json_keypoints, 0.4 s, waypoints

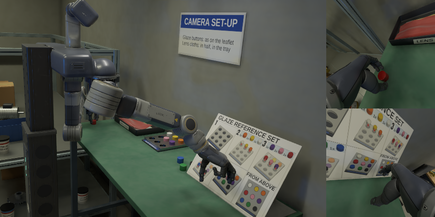R 379 -561 108, 8 0 -100, 82 -57 7, 83, tips 14 -2 124, 23 95 126, 6 95 126, -10 40 66, -22 39 59. L 285 488 28, 9 0 -100, -70 -71 -6, 43, tips 15 -18 125, 24 -76 126, 6 -76 126, -10 -40 66, -22 -39 60. Base. Camera -327 -1313 627, 51 82 -26, 86 -51 6
{"right": {"points": [369.5, -561.6, 227.5, 337.2, -532.1, 104.6, 421.4, -590.3, 111.3], "thumb": [14.5, -2.1, 124.4], "index": [23.3, 95.5, 125.9], "middle": [6.4, 95.4, 125.6], "ring": [-10.2, 40.1, 65.9], "little": [-21.6, 39.1, 59.4]}, "left": {"points": [274.3, 487.5, 147.3, 262.6, 465.4, 25.9, 306.5, 510.0, 29.7], "thumb": [14.8, -18.2, 125.0], "index": [23.9, -75.6, 125.7], "middle": [6.1, -76.0, 125.5], "ring": [-9.7, -40.3, 65.8], "little": [-21.6, -38.7, 59.5]}, "base": [0.0, 0.0, 0.000]}

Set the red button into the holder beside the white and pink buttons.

{"right": {"points": [369.2, -564.4, 227.4, 337.2, -535.2, 104.4, 421.0, -593.2, 111.2], "thumb": [14.6, -2.1, 124.4], "index": [23.7, 94.7, 125.9], "middle": [6.4, 95.2, 125.6], "ring": [-10.2, 40.6, 65.4], "little": [-21.0, 39.1, 58.1]}, "left": {"points": [273.6, 487.8, 146.6, 262.4, 465.4, 25.1, 306.6, 509.9, 29.1], "thumb": [14.9, -17.9, 125.0], "index": [23.9, -75.7, 125.7], "middle": [6.0, -76.1, 125.5], "ring": [-9.7, -40.4, 66.0], "little": [-21.3, -39.7, 58.6]}, "base": [-0.4, 0.3, 0.000]}
